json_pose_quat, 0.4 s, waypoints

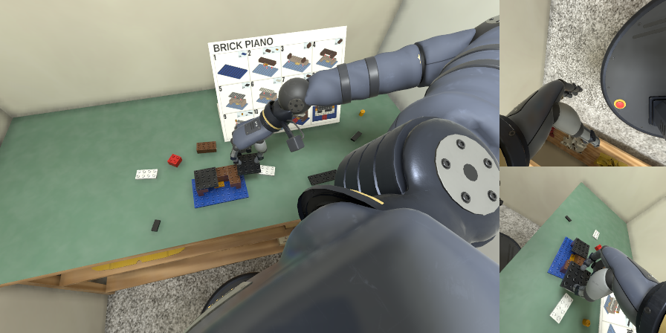R 357 -284 910, -1 -1 -100, 60 80 -1, 20, tips 15 23 125, 16 72 125, 7 45 63, -10 42 56, -22 42 51. L 32 271 460, -72 -21 -66, -53 -44 72, 96, tips 15 12 123, 21 -106 124, 4 -106 125, -13 -107 122, -28 -104 102. Base. Head -43 58. Camera 101 -48 1436, 38 -36 -85, -69 -73 0
{"right": {"position": [0.357, -0.284, 0.910], "rotation": [0.006, -0.318, -0.948, 0.005], "gripper": 0.020, "thumb": [0.015, 0.023, 0.125], "index": [0.016, 0.072, 0.125], "middle": [0.007, 0.045, 0.063], "ring": [-0.010, 0.042, 0.056], "little": [-0.022, 0.042, 0.051]}, "left": {"position": [0.032, 0.271, 0.460], "rotation": [0.290, 0.798, -0.440, -0.293], "gripper": 0.096, "thumb": [0.015, 0.012, 0.123], "index": [0.021, -0.106, 0.124], "middle": [0.004, -0.106, 0.125], "ring": [-0.013, -0.107, 0.122], "little": [-0.028, -0.104, 0.102]}, "base": [0.000, 0.000, 0.000], "head": [-0.758, 1.012]}

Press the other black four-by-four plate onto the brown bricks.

{"right": {"position": [0.385, -0.245, 0.885], "rotation": [0.003, -0.266, -0.964, 0.003], "gripper": 0.005, "thumb": [0.016, 0.037, 0.122], "index": [0.017, 0.060, 0.123], "ring": [-0.011, 0.042, 0.056]}}
